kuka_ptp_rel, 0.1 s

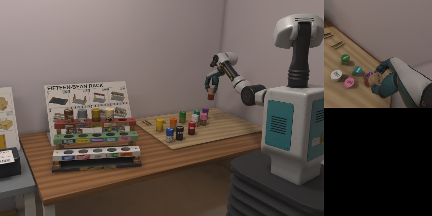R joints 80 11 46 6 -85 -4, 724 -346 211, 0 0 -100, 100 -8 0, 32, tips 15 21 124, 24 68 125, 7 68 125, -10 41 57, -22 41 51. Torso joints 290. Base. Camera -506 976 612, 76 -59 -28, -61 -80 4

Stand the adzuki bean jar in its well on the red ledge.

PTP_REL {A1 1.26, A2 -0.72, A3 -1.01, A4 -0.56, A5 0.03, A6 -0.23}
GRIP(17.2)
SET_middle({middle_x -0.7, middle_y -1.2, middle_z -1.1})
SET_ring({ring_x 0.4, ring_y 2.4, ring_z -1.5})
